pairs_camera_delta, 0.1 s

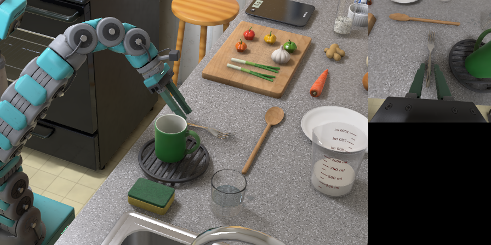R 1 -26 1646, 56 78 28, -41 56 -73, 24. Camera 1947, 4 -79 -62

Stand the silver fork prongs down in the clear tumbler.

position x=+8 y=+14 z=+7 rotation rx=+0.6 ry=-1.0 rz=+1.4
